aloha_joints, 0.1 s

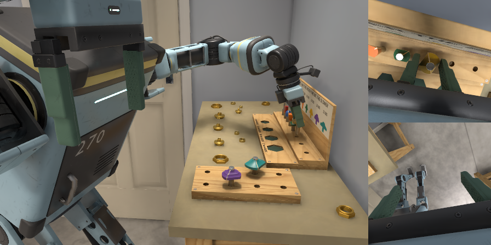R joints 152 59 -80 119 -54 113 -111, 349 -275 301, 1 -1 -100, 0 -100 1, 110. L joints 130 68 -100 105 80 -78 53, 543 410 82, 30 8 -95, 27 -96 0, 36. Torso joints 387. Base. Camera 547 -522 396, -37 87 -33, 92 38 -4
[2.263, 1.194, -1.747, 1.834, 1.391, -1.368, 0.930, 0.33, 2.658, 1.032, -1.400, 2.079, -0.941, 1.980, -1.936, 1.00, 0.387, 0.000, 0.000, 0.000]

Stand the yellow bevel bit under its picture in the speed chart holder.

[2.261, 1.192, -1.747, 1.837, 1.389, -1.367, 0.934, 0.24, 2.658, 1.032, -1.400, 2.079, -0.941, 1.981, -1.936, 1.00, 0.387, 0.000, 0.000, 0.000]
